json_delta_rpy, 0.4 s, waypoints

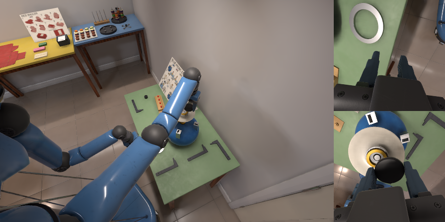R 716 -33 363, 0 -1 -100, 33 -95 1, 55. L 413 113 109, 28 -9 -96, -91 28 -29, 38. Base. Camera 282 -352 1046, 39 45 -80, 72 -69 -4

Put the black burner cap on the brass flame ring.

{"right": {"position": {"x": -5.5, "y": 29.5, "z": -25.1}, "rotation": {"roll": 0.1, "pitch": -0.1, "yaw": 0.0}, "grip": 0.50}, "left": {"position": {"x": -0.1, "y": 0.1, "z": 0.5}, "rotation": {"roll": 0.2, "pitch": 0.0, "yaw": -0.7}}, "base": {"forward": -0.2, "left": -0.1, "turn_left": 0.0}}
